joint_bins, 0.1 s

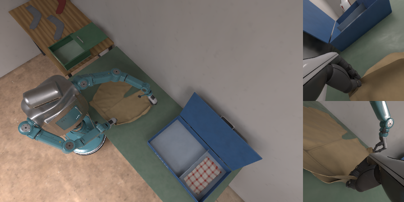R joints 72 -12 -108 68 75 -25 0, 347 236 34, -4 14 -99, 9 99 14, 0, tips 15 37 125, 21 51 126, 8 50 125. L joints 34 64 -31 56 83 -43 -22, 496 607 53, -2 0 -100, -100 -6 2, 0, tips 16 -35 124, 22 -49 125, 5 -46 124. Torso joints 340. Base. Camera 920 -26 1827, -23 34 -91, 76 65 4

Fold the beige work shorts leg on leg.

128 128 128 128 128 128 128 0 128 128 128 128 128 128 128 128 128 128 128 128 128 128 128 128 0 128 128 128 128 128 128 128 128 128 128 128 128 128
